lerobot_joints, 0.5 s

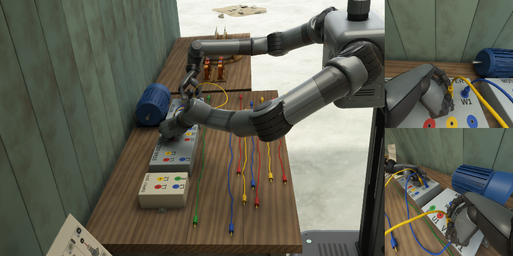R joints 41 50 -26 67 100 -77 -4, 615 -266 75, -44 51 -74, 87 46 -20, 0, tips 13 35 108, 25 55 111, 6 45 63, -14 43 56. L joints 61 43 -81 89 34 -33 115, 670 -14 61, 5 -66 -75, -97 -21 12, 0, tips 16 -34 108, 25 -56 110, 6 -45 63, -14 -43 56. Torso joints 650. Base. Camera 358 1354 814, 15 -87 -47, -99 -12 -10
{"right_j1.pos": 40.6, "right_j2.pos": 49.7, "right_j3.pos": -26.2, "right_j4.pos": 66.9, "right_j5.pos": 99.9, "right_j6.pos": -77.2, "right_j7.pos": -3.8, "right_grip.pos": 0, "right_thumb_x.pos": 12.8, "right_thumb_y.pos": 34.6, "right_thumb_z.pos": 107.8, "right_index_x.pos": 24.6, "right_index_y.pos": 55.2, "right_index_z.pos": 110.7, "right_middle_x.pos": 5.6, "right_middle_y.pos": 45.5, "right_middle_z.pos": 63.2, "right_ring_x.pos": -13.6, "right_ring_y.pos": 43.5, "right_ring_z.pos": 56.3, "left_j1.pos": 61.2, "left_j2.pos": 43.1, "left_j3.pos": -80.8, "left_j4.pos": 89.0, "left_j5.pos": 34.1, "left_j6.pos": -32.6, "left_j7.pos": 114.6, "left_grip.pos": 0, "left_thumb_x.pos": 15.5, "left_thumb_y.pos": -33.8, "left_thumb_z.pos": 107.7, "left_index_x.pos": 24.7, "left_index_y.pos": -55.9, "left_index_z.pos": 110.0, "left_middle_x.pos": 5.6, "left_middle_y.pos": -45.1, "left_middle_z.pos": 62.8, "left_ring_x.pos": -13.5, "left_ring_y.pos": -42.7, "left_ring_z.pos": 56.3, "t1.pos": 650.3, "forward.pos": 0.0, "left.pos": 0.0, "turn_left.pos": 0.0}

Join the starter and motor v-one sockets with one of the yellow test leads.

{"right_j1.pos": 40.0, "right_j2.pos": 50.5, "right_j3.pos": -25.8, "right_j4.pos": 68.9, "right_j5.pos": 99.9, "right_j6.pos": -77.5, "right_j7.pos": -2.5, "right_grip.pos": 0, "right_thumb_x.pos": 21.5, "right_thumb_y.pos": 60.3, "right_thumb_z.pos": 92.2, "right_index_x.pos": 22.7, "right_index_y.pos": 30.7, "right_index_z.pos": 90.0, "right_middle_x.pos": 5.6, "right_middle_y.pos": 45.5, "right_middle_z.pos": 63.3, "right_ring_x.pos": -13.6, "right_ring_y.pos": 43.4, "right_ring_z.pos": 56.4, "left_j1.pos": 62.3, "left_j2.pos": 44.6, "left_j3.pos": -80.2, "left_j4.pos": 91.9, "left_j5.pos": 36.5, "left_j6.pos": -35.3, "left_j7.pos": 114.5, "left_grip.pos": 3, "left_thumb_x.pos": 15.2, "left_thumb_y.pos": -31.7, "left_thumb_z.pos": 107.8, "left_index_x.pos": 24.7, "left_index_y.pos": -57.9, "left_index_z.pos": 110.1, "left_middle_x.pos": 5.6, "left_middle_y.pos": -45.1, "left_middle_z.pos": 62.9, "left_ring_x.pos": -13.6, "left_ring_y.pos": -43.7, "left_ring_z.pos": 55.8, "t1.pos": 649.4, "forward.pos": 0.0, "left.pos": 0.0, "turn_left.pos": 0.0}
